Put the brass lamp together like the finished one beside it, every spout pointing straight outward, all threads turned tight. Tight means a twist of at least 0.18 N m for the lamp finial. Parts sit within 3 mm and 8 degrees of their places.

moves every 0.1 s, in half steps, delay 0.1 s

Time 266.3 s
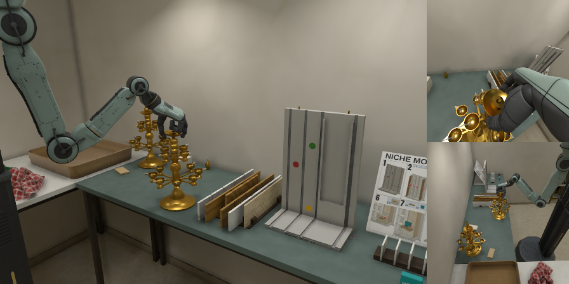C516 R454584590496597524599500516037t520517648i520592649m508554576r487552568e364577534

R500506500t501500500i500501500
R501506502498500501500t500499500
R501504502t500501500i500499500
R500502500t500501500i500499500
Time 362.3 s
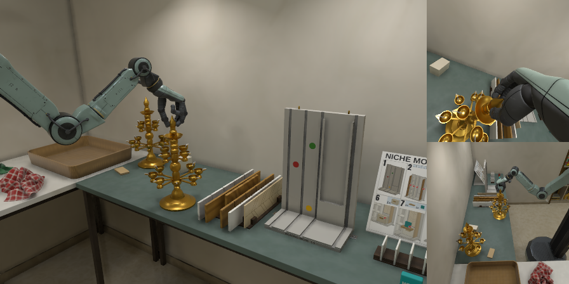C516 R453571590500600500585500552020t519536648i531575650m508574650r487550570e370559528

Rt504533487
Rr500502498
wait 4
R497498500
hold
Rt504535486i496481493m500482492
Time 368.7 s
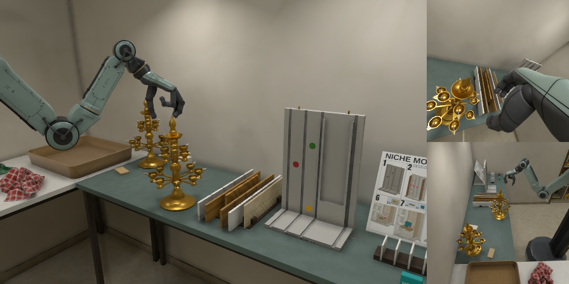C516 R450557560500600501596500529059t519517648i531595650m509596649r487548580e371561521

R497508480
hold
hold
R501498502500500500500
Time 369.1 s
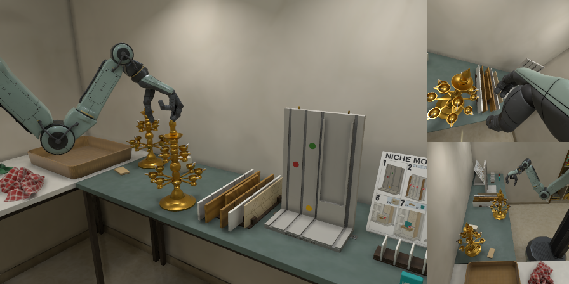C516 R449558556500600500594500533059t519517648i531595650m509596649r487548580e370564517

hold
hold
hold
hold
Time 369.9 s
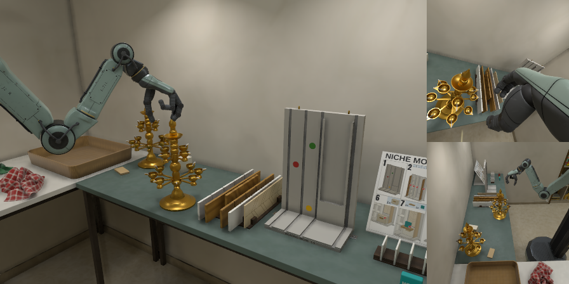C516 R450558556500600500594500533059t519517648i531595650m509596649r487548580e370563517

hold
hold
hold
hold
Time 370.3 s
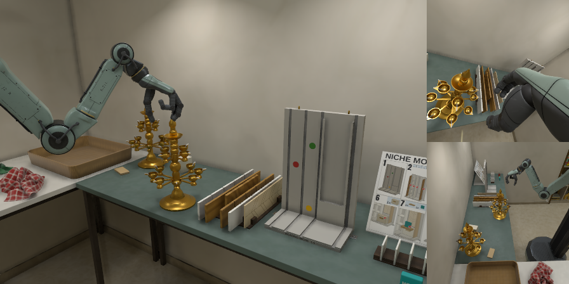C516 R450558556500600500594500533059t519517648i531595650m509596649r487548580e370563517

done
